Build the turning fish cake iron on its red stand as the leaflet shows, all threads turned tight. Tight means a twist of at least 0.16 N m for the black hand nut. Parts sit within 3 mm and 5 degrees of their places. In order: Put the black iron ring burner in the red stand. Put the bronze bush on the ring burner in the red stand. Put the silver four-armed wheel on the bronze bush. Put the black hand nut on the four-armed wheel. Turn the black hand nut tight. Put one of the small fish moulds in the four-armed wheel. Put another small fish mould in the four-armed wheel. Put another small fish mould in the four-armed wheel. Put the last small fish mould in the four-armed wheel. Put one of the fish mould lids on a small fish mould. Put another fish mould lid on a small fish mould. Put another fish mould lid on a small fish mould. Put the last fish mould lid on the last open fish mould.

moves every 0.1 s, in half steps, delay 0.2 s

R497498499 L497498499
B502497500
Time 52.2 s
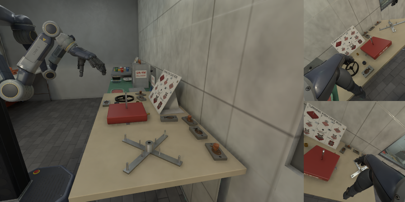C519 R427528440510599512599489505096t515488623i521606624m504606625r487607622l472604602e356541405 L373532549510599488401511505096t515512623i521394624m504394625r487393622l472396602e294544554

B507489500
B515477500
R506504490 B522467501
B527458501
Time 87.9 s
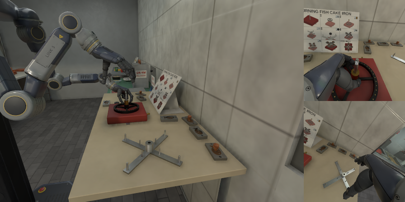C519 R468528398510599512599489505096t515488623i521606624m504606625r487607622l472604602e398541362 L458584492530577443410502456040t515481624i524427625m506425625r490458559l479460554e342551495

Ri501500500r500487501l500497502 Lr500500502
Ri502500500m501500500r500460494l502476507 Ll500500502
Ri502500500m502500500r502440468l506444494 Lr500500502
Rm502500500r503451451l507440465 Lr500500502l500500502
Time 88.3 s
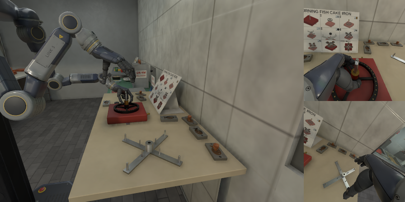C519 R468528398510599512599489505096t515488623i522605624m504606625r487597623l472602604e398541362 L458584492530577443410502456043t515482624i524425625m506425625r490459563l478460556e342551495

Rr503478455l504465454 Lr500500502l501500502
Rr501496477l501493468
Lr500501501
Rt500501501i500497501m500498500r500500497l501501495
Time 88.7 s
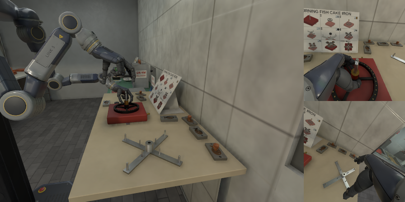C519 R468528398510599512599489505096t515488623i523606624m506606625r490540571l478537568e398541362 L458584492530577443410502456043t515482624i524425625m506425625r490459565l478460559e342551495

R504510495504498500500t500510501i500487501m500490500 L494490506
R511526491510498501500t500514501i500486501m500488500 L490478518
R523548484518496503500t500513501i501489500m500488500 L486462539497496499500
R533566478526492505500i501490500m500488500 L485450558495490499500
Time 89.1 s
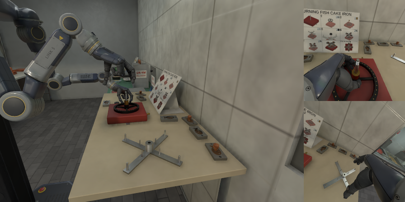C519 R469530397510599514599489506090t515493623i523596626m506600625r490540566l479539560e397542362 L457582493530577443410502456043t515482624i524425625m506425625r490460566l479460559e342551495

R540578474527492507500i500496500m500488500 L490448569492482495500
R542584473525492506500t500503498i500496500m500495500 L497452574489474493500
R543586475519492505500t500502500i500500499 L503458572486472492500e499494514
R543586475512494505500t500511500i500493499m500495499r500501499l500500499 L509464567485470490500e502494515
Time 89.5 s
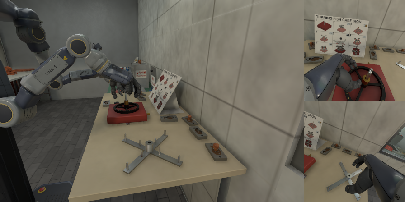C519 R477544394504595532599493509066t515504625i524586626m506584625r490540566l479539560e390546361 L456572506538573443416502446043t515482624i524425625m506425625r490460566l479460559e341550497

R544586476504496502500t500505500i500497500m500498500r500501500 L511470566487468489500
R544584476497496502500t500504499 L511470566489468490500
R542584477489494502500 L512468563492468491500
R543582479481494500500l500500501 L513468565495466491500
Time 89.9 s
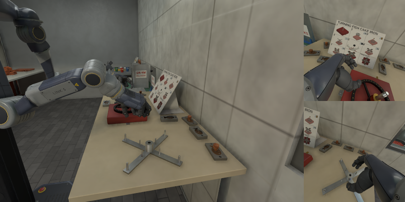C519 R486564389499592538599496514055t515511624i524581625m506582625r490540565l479539559e389546360 L459564521556564447430501428043t515482624i524425625m506425625r490460566l479460559e341549499

R543580482476494498500 L513468565496466493500
R539576484473496497500t500500501 L514466566495466496500
R532562488476496498500 L514464566498466497500
R523542491482496497500 L514466566499464498500
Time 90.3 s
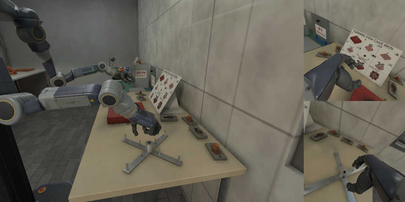C519 R496582384496597525598499518055t515512624i524582625m506582625r490541566l479539560e395543359 L462557536571559460450501413043t515482624i524425625m506425625r490460566l479460559e343549500

R511522496489498497500 L513466565499466498500
R502510496 L513466562500468500500e537482522
R499502498 L511472549500472500500e531484521
L506480534500480500500e525488511
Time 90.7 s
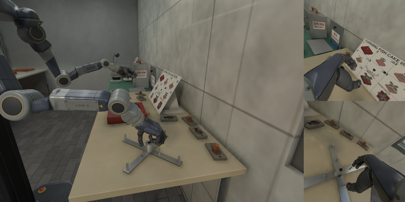C519 R500590382497599514598500520055t515512625i524582625m506582625r490541566l479539560e399540360 L466550552579557479474500403043t515482624i524425625m506425625r490460566l479460559e350546503

L501490518500490500500
L500496504500496500500
hold
hold
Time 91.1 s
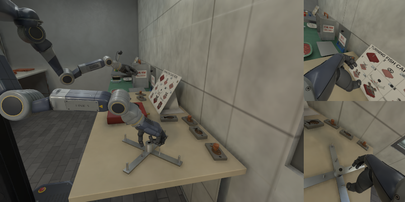C519 R500591382497599514598500520055t515512625i524582625m506582625r490541566l479539560e399540360 L468547559581557488486500401043t515482624i524425625m506425625r490460566l479460559e355544506

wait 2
R497498499 L497498499
hold
R496498498
hold
R497498499
hold
R497500507
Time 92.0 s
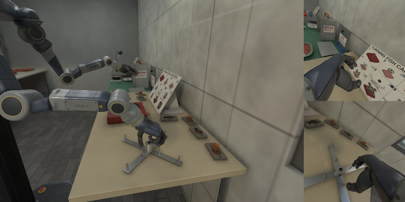C519 R500591382497599514598500520055t515512625i524582625m506582625r490541566l479539560e399540360 L468547559581557489486500401043t515482624i524425625m506425625r490460566l479460559e355544506

R496506521
R494518536499498498500
R493536546
R493548544t500506500i500494500m500494500
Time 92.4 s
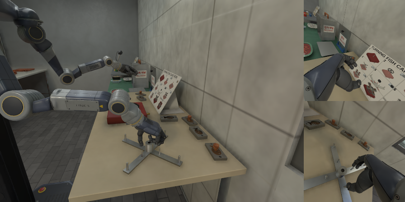C519 R500592385497599514598500520055t515512625i524582625m506582625r490541566l479539560e399540361 L468547559581557489486500401043t515482624i524425625m506425625r490460566l479460559e355544506

R495548526t500512500i500488500m500488500
R498536508t500511500i500488500m500488500
R499518498t500511500i500488500m500488500
Rt500511500i500489500m500488500
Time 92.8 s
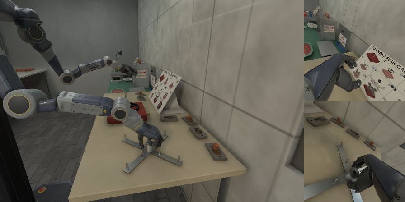C519 R499602392497599513598500521038t515520625i524573626m506574625r490541566l479539560e399541364 L468547559581558489486500401043t515482624i524425625m506425625r490460566l479460559e355544506

Rt500508498i499497499m500498499l500500499
Rt502522493i498491497m500494496r500500497l500500497
Rt503525491i498489496m500492495l501500497
Rt503526491i498486495m500488495r500500497
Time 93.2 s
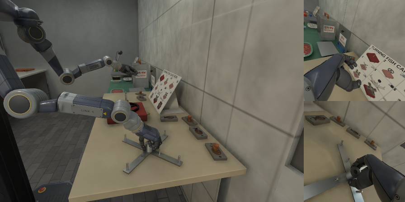C519 R499603392497599514598500521028t515524625i524568626m506567626r490541566l479539559e399540365 L468547559581557489486500401043t515482624i524425625m506425625r490460566l479460559e355544506

Rt503526491i498484495m499487495r500500497l501501497
Rm499487496
Rt504527491r500500497l500500498
Rt504529490i497483495m500487495r500500497l500500498
Rt504528491i497484496m500488495l500500498
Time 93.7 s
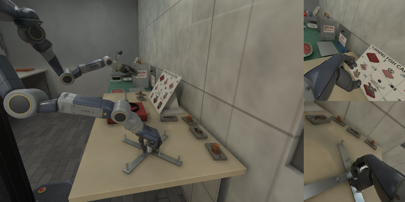C519 R499603392497599513598500521026t514526624i524567625m506566625r490541561l479540555e399541365 L468547559581558489486500401043t515482624i524425625m506425625r490460566l479460559e355544506

Rt505531489i497483495m500486495r499501497l500501498
R497498499t505535486i497481493m499485493
Rt506537485i497480493m499484493l500501499
Rr500501499l500501499
